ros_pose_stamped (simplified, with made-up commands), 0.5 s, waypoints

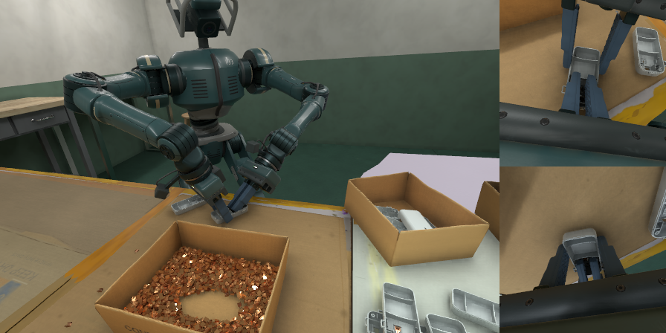R 551 -159 16, -1 34 -94, -99 -15 -5, 40. L 546 -122 19, 15 -79 -60, -99 -14 -7, 9. Camera 1033 -291 362, -83 37 -42, 43 90 -7
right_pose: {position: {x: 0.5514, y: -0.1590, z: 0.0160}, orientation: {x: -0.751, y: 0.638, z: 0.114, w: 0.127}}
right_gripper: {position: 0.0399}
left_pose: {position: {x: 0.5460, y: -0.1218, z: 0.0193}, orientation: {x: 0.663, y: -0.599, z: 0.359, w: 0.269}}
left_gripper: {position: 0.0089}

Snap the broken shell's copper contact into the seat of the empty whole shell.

right_pose: {position: {x: 0.5435, y: -0.1623, z: -0.0070}, orientation: {x: -0.756, y: 0.635, z: 0.118, w: 0.104}}
right_gripper: {position: 0.0010}
left_pose: {position: {x: 0.5581, y: -0.1222, z: 0.0293}, orientation: {x: 0.666, y: -0.595, z: 0.368, w: 0.259}}
left_gripper: {position: 0.0107}
